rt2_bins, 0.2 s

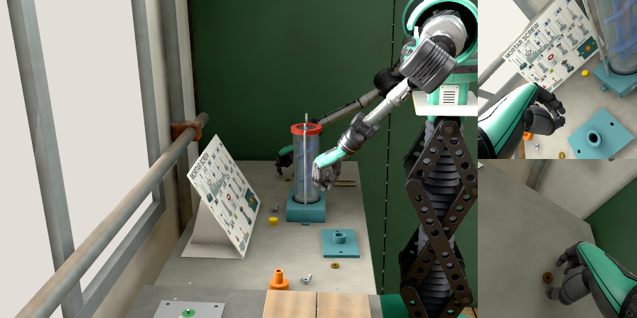R 524 -260 31, 0 0 -100, 97 -25 0, 26, tips 15 18 124, 15 75 125, 6 43 74, -10 40 66, -21 39 59. L 313 267 189, 0 0 -100, -100 2 0, 0, tips 15 -39 124, 24 -55 126, 6 -54 125, -10 -40 66, -21 -39 60. Base. Camera 165 1783 795, 25 -91 -32, -97 -25 -5

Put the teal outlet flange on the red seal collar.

0 128 128 128 128 128 128 186 128 128 128 128 128 128 128 128 128 128 128 128 128 128 128 126 128 123 128 128 127 224 128 136 128 128 120 128 128 120 128 128 128 128 128 128 128 128 128 128
